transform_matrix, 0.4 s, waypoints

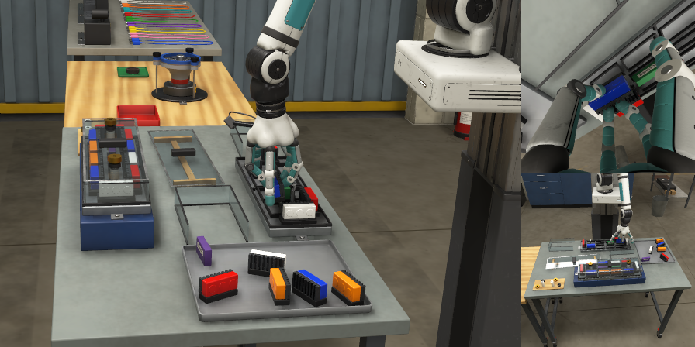R 458 141 945, -13 -8 -99, -99 -6 13, 24, tips 0 -20 146, 89 -29 145, 11 16 146, -11 16 146, -89 -29 145. Base. Camera 697 1819 1583, -11 -93 -35, -99 10 5
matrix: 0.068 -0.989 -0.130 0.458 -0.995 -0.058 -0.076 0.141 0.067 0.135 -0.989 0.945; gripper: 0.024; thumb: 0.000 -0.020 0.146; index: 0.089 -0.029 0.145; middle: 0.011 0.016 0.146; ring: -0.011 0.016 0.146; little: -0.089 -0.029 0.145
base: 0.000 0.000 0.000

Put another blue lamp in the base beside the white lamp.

matrix: 0.092 -0.987 -0.133 0.458 -0.994 -0.082 -0.077 0.140 0.065 0.139 -0.988 0.927; gripper: 0.009; thumb: 0.000 -0.003 0.136; middle: 0.006 0.001 0.138; ring: -0.006 0.001 0.138; little: -0.090 -0.029 0.145
